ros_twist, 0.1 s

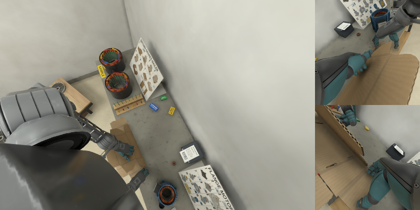R 22 19 17, 1 -1 -100, 99 16 1, 80, tips 15 -1 124, 21 94 125, 4 94 125, -12 95 122. L 14 207 92, -31 3 -95, -73 63 26, 0, tips 65 -96 80, 23 -80 105, 4 -84 111, -13 -78 106. Base. Head 55 69. Camera 192 46 1060, 21 30 -93, 82 -57 0

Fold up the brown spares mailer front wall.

right_twist: {linear: {x: 0.000, y: 0.000, z: 0.000}, angular: {x: 0.00, y: 0.00, z: 0.00}}
right_gripper: {position: 0.084}
right_thumb: {thumb_x: 0.000, thumb_y: 0.000, thumb_z: 0.000}
right_index: {index_x: 0.000, index_y: 0.000, index_z: 0.000}
right_middle: {middle_x: 0.000, middle_y: 0.000, middle_z: 0.000}
right_ring: {ring_x: 0.000, ring_y: 0.000, ring_z: 0.000}
left_twist: {linear: {x: 0.087, y: -0.016, z: -0.090}, angular: {x: 0.00, y: 0.00, z: 0.00}}
left_gripper: {position: 0.000}
left_thumb: {thumb_x: 0.000, thumb_y: 0.000, thumb_z: 0.000}
left_index: {index_x: 0.000, index_y: 0.000, index_z: 0.000}
left_middle: {middle_x: 0.000, middle_y: 0.000, middle_z: 0.000}
left_ring: {ring_x: 0.000, ring_y: 0.000, ring_z: 0.000}
cmd_vel: {linear: {x: 0.000, y: 0.000}, angular: {z: 0.00}}
head: {pan: 0.00, tilt: 0.00}
